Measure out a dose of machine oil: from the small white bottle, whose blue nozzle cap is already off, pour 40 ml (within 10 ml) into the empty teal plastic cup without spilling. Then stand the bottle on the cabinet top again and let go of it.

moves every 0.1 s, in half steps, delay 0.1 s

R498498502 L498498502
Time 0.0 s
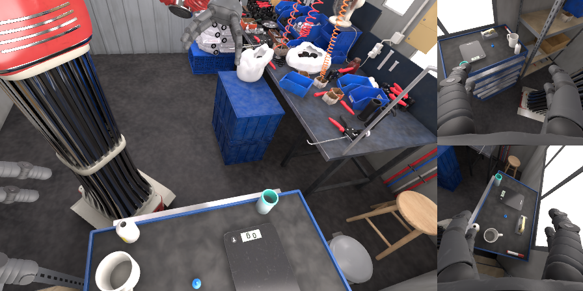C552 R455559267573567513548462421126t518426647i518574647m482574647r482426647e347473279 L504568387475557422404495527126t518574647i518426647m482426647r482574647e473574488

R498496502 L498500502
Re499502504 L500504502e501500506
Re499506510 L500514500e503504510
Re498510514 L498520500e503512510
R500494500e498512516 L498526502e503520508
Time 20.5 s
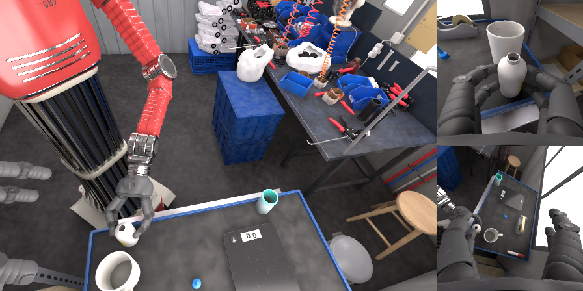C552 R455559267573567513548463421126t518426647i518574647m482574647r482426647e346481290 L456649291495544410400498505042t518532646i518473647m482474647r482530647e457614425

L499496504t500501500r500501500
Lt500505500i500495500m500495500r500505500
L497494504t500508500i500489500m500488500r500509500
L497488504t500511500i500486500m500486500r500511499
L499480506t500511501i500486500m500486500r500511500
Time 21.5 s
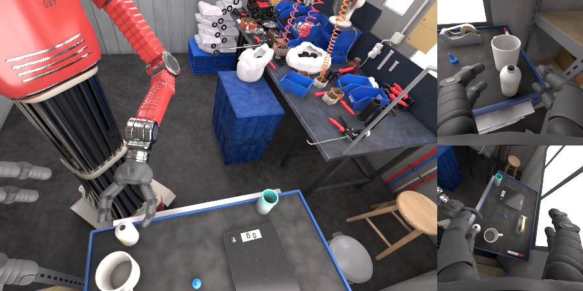C552 R455559267573567513548463421126t518426647i518574647m482574647r482426647e346481290 L456637296495544410400498504093t518556647i518447647m482447647r482553647e460614430

L501420538t500501500
L500420540
L499426538
L500446528
L500466516
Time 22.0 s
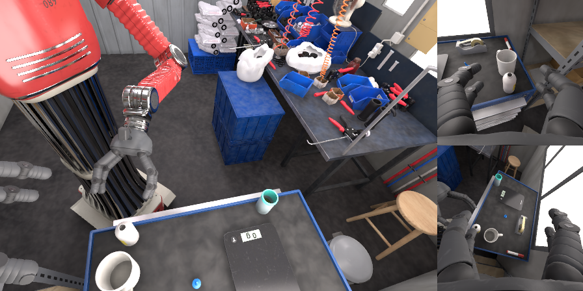C552 R455559267573567513548463421126t518426647i518574647m482574647r482426647e346481290 L457617306495544410400498504100t518559647i518443647m482442647r482558647e466611438

L499484508
L500494502
hold
hold
hold
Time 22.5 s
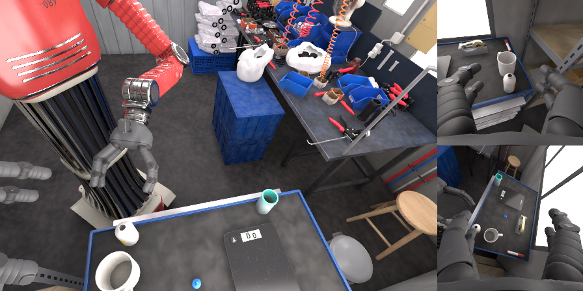C552 R455559267573567513548463421126t518426647i518574647m482574647r482426647e346481290 L457614307495544410400498504100t518558647i518443647m482442647r482558647e468610439

hold
hold
hold
hold
hold
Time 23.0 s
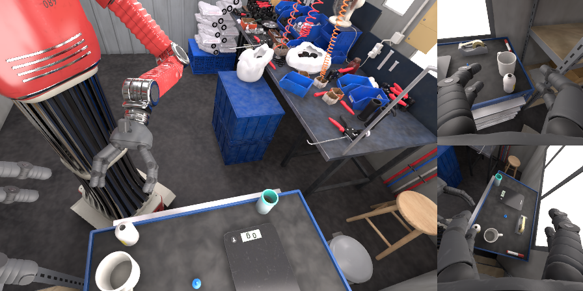C552 R455559267573567513548463421126t518426647i518574647m482574647r482426647e346481290 L457614307495544410400498504100t518558647i518443647m482442647r482558647e468610439

hold
hold
hold
hold
hold
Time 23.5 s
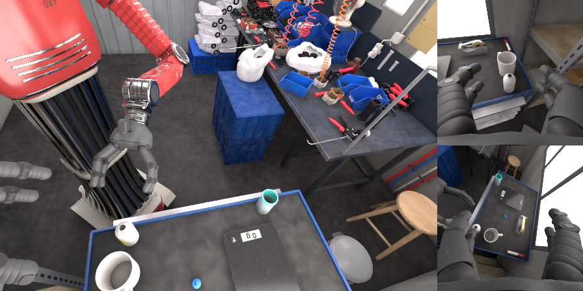C552 R455559267573567513548463421126t518426647i518574647m482574647r482426647e346481290 L457614307495544410400498504100t518558647i518443647m482442647r482558647e468610439

hold
hold
hold
hold
hold
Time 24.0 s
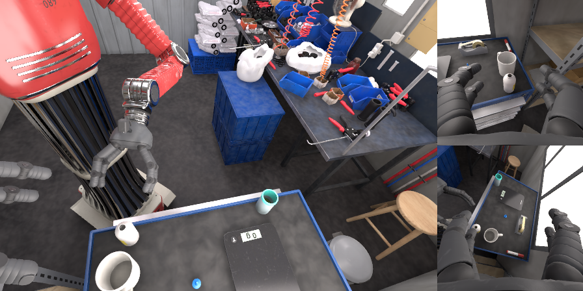C552 R455559267573567513548463421126t518426647i518574647m482574647r482426647e346481290 L457614307495544410400498504100t518558647i518443647m482442647r482558647e468610439

done
